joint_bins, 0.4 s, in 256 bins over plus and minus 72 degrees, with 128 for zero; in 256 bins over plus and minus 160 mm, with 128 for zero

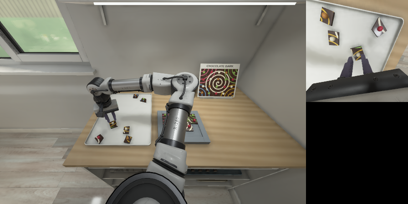R joints 34 108 -91 112 -74 83 62, 658 174 62, -1 0 -100, -25 97 0, 25. Torso joints 596. Base. Head -8 42. Camera 253 -12 534, 74 -10 -67, -14 -99 0

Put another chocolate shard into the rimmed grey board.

128 128 128 128 128 128 128 58 128 128 128 128 128 128
